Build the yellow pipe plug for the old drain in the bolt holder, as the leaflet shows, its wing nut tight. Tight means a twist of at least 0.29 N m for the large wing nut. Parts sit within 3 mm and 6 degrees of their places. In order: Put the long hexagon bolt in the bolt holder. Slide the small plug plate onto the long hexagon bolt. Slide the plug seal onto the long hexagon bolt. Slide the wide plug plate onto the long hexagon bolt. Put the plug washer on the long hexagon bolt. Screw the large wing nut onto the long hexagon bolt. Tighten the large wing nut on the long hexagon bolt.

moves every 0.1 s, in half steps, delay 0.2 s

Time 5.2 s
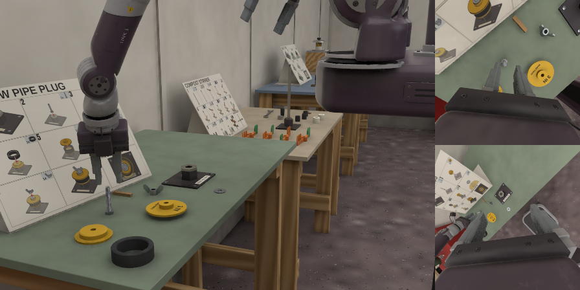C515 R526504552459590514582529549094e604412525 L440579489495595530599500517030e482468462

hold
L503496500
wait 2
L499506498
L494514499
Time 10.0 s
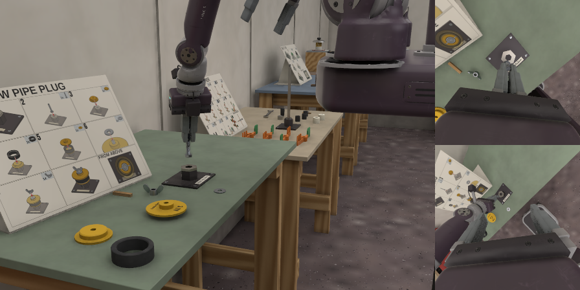C515 R527504552459590514582529549094e604412525 L479571543490595529597502525008e509457497

L499514496
hold
L500498497
hold
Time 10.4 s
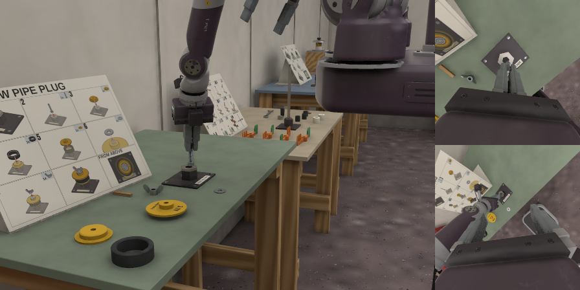C515 R527504552459590514582529549094e604412525 L480576544491595530597502525008e509462500

hold
hold
hold
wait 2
L502498496
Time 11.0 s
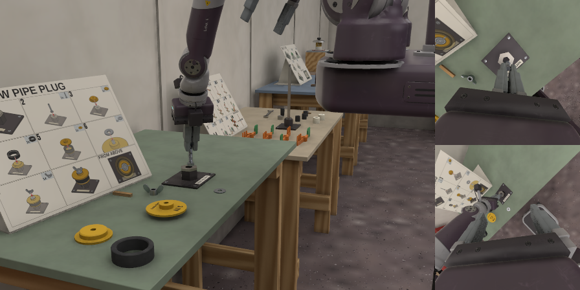C515 R527504552459590514582529549094e604412525 L480576544491595530597502525008e509463500

hold
L500498497
hold
hold
L498500501
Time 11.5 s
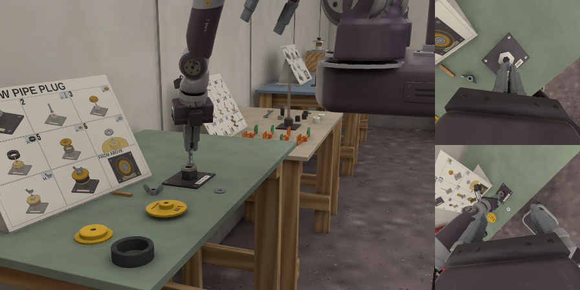C515 R527504552459590514582529549094e604412525 L480577544491595530597502525008e508463500

L496502505
L495504506502498499500
L493502508
L497506502
L500508500
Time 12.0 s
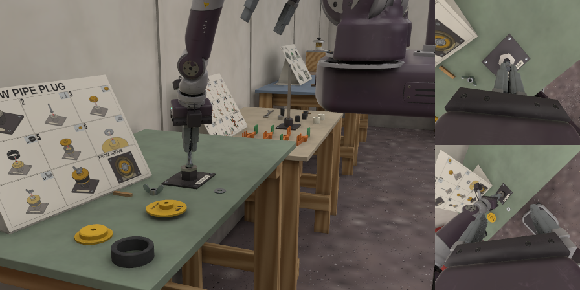C515 R527504552459590514582529549094e604412525 L479577545491595530597501525008e508464500

L502510499
L500510497
L500506497
L502508496
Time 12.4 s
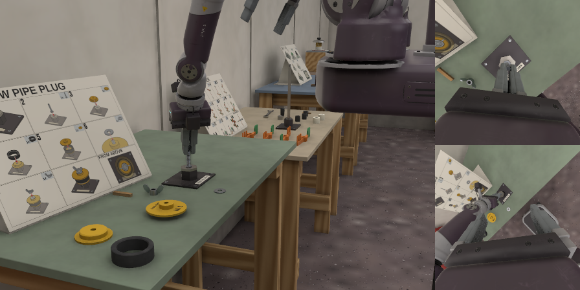C515 R527504552459590514582529549094e604412525 L478579546491595530597501526008e507466500

hold
hold
L500500497
L500490497
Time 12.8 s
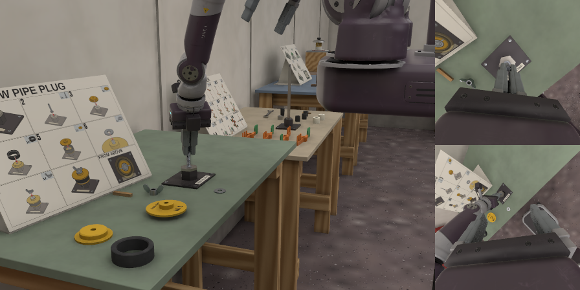C515 R527504552459590514582529549094e604411525 L478579546491595531597501526008e507466500

L500482497
L502476496
hold
L503494498
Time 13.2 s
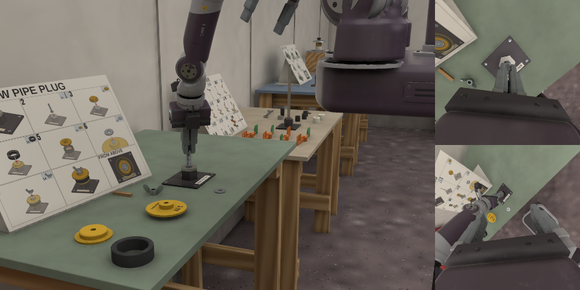C515 R526504552459590514582529549094e604412525 L478578546491595530597501526008e508465500

L502498499
hold
hold
hold
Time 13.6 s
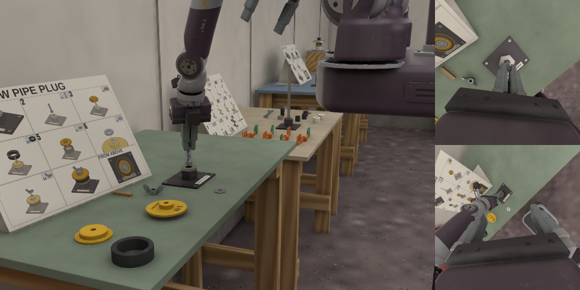C515 R527504552459590514582529549094e604412525 L478576546491595530597501526008e508463500

L502506499
L500512500
L500516500
L502514499
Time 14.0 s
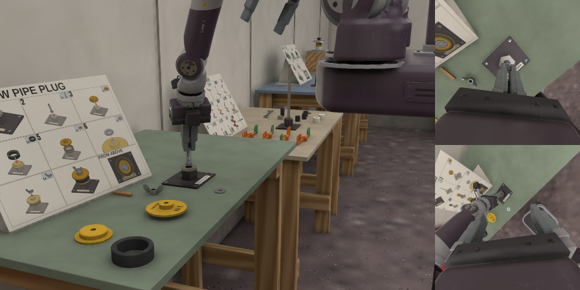C515 R527504552459590514582529549094e604412525 L478577546491595530597501526008e508464500

L502512499
hold
L500508497
hold
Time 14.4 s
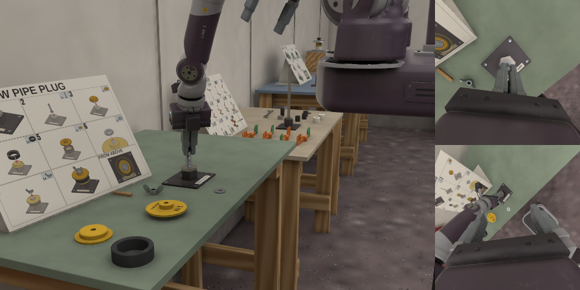C515 R527504552459590514582529549094e604411525 L478579546491595531597501526008e507466501

L500508497498500501500
hold
hold
L500498497
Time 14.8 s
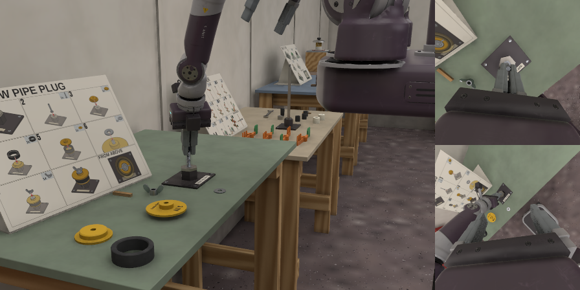C515 R527504552459590514582529549094e604412525 L478579546490595531597502526008e508466501

L500490497
L502482499
L500478497
L502484496
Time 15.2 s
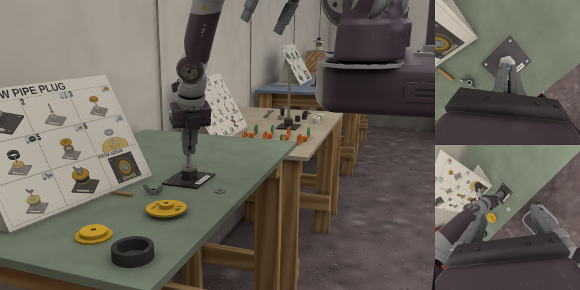C515 R527504552459590514582529549094e604412525 L478579546491595530597501526008e508466501

hold
hold
hold
hold
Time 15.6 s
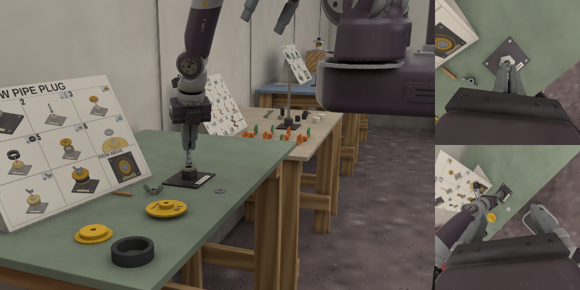C515 R527504552459590514582529549094e604412525 L478576546490595530597502526008e508463500

L502504499
L503512498
L503516498
L502516499
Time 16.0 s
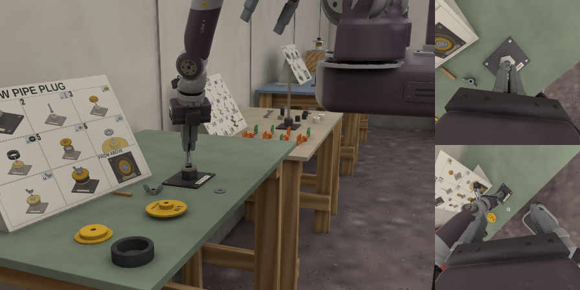C515 R527504552459590514582529549094e604412525 L478577546490595530597502526008e508464500

L502512496
L502506496
hold
hold
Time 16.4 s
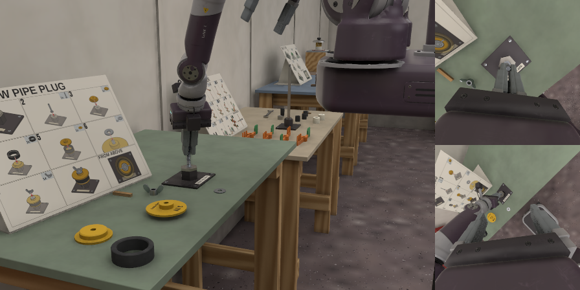C515 R527504552459590514582529549094e604411525 L478580546490595531597502526008e508466501

hold
L502498496
L502490496
L502482496
L502478496
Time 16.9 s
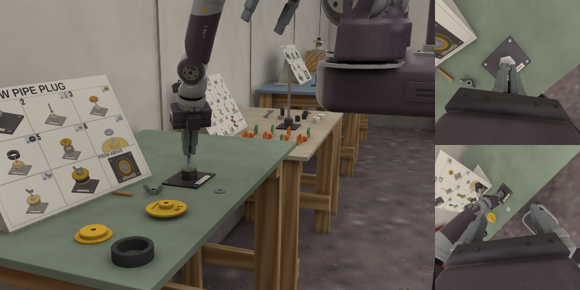C515 R527504552459590514582529549094e604412525 L478579546490595530597502526008e508466501

L502484496
hold
L502498499
hold
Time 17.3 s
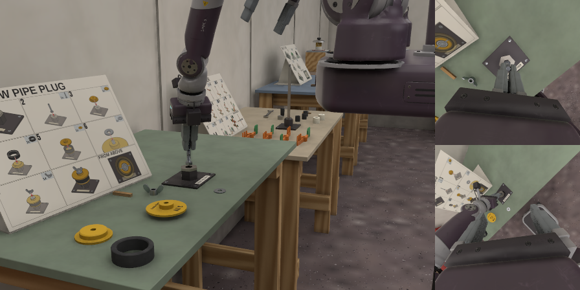C515 R527504552459590514582529549094e604412525 L479576546490595530597502526008e508463500

hold
hold
L502504499
L500512500
L500516500
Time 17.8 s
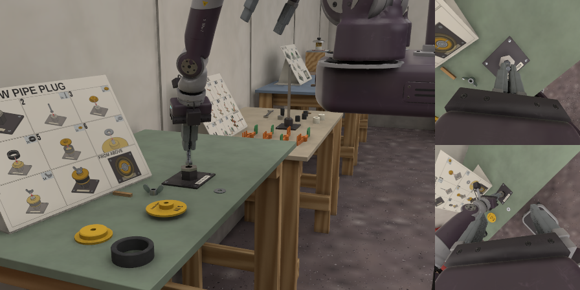C515 R527504552459590514582529549094e604412525 L478576546490595530597502526008e508463500

L500516500
L502512499
hold
L502508496
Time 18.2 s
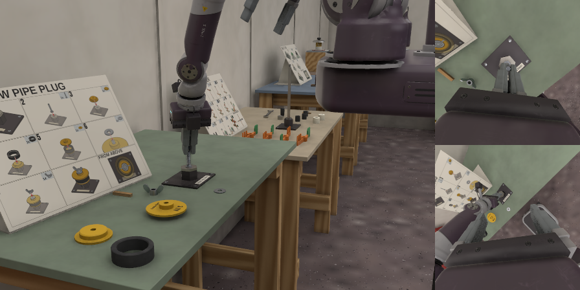C515 R527504552459590514582529549094e604412525 L478580546490595530597502526008e508466501

hold
L500508497499500498500
hold
hold
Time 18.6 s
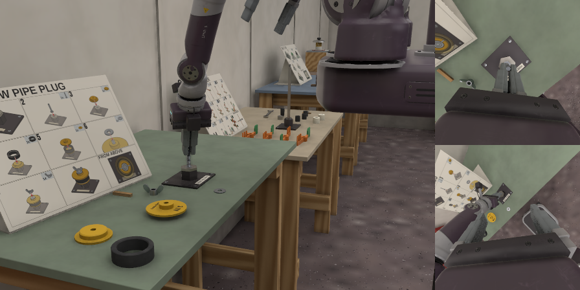C515 R527504552459590514582529549094e604411525 L478580546490595531597502526008e508466501

L502498496
L502490496
L500482497
L500478497
